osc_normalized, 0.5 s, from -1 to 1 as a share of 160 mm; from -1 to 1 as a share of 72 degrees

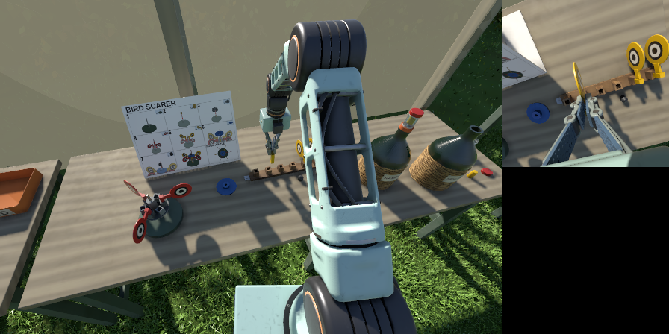R 611 49 132, 1 1 -100, 19 -98 0, 5. Base. Camera -4 135 772, 63 0 -77, -1 -100 0

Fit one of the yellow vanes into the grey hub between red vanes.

[-0.205, 0.669, 0.165, -0.001, -0.007, -0.058, 1.00, 0.000, 0.000, 0.000]
